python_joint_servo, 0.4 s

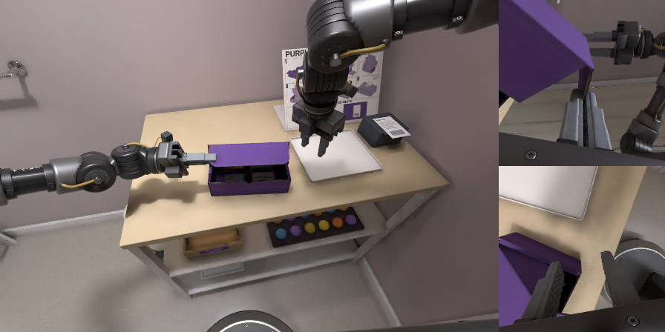R joints 122 18 -121 105 -71 20 44, 523 -199 1024, 6 -15 -99, -79 -61 4, 42. L joints 76 45 -107 101 14 36 -36, 512 66 1008, -2 -100 0, -31 1 95, 2. Torso joints 715. Base. Head -4 49. Camera 128 -5 1409, 66 -4 -75, -7 -100 0
right.servo_j([2.136, 0.316, -2.115, 1.838, -1.244, 0.351, 0.765])
right.gripper.move(0.042)
left.servo_j([1.326, 0.787, -1.859, 1.767, 0.238, 0.621, -0.630])
left.gripper.move(0.002)
torso.move(0.715)
base.move(0.000, 0.000, 0.000)
head.move(-0.065, 0.849)

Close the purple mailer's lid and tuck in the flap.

right.servo_j([2.130, 0.229, -2.170, 1.525, -1.269, 0.698, 1.044])
right.gripper.move(0.055)
left.servo_j([1.329, 0.756, -1.919, 1.709, 0.313, 0.654, -1.025])
left.gripper.move(0.000)
torso.move(0.716)
base.move(0.000, 0.000, 0.001)
